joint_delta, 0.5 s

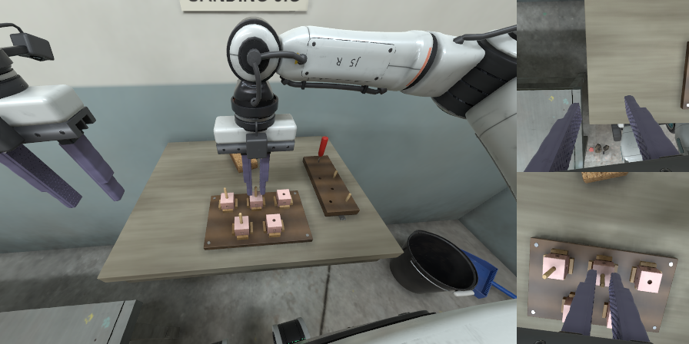R joints 107 25 -89 104 -74 94 -93, 402 -65 70, 0 0 -100, -13 -99 0, 18. L joints 113 50 -85 110 113 -106 63, 389 218 137, 0 0 -100, 0 -100 0, 57. Torso joints 196. Base. Head -12 44. Camera 150 -17 369, 70 -15 -69, -21 -98 0

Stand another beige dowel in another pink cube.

R501501503498502502498500 L500500500499500500500500 B500500500
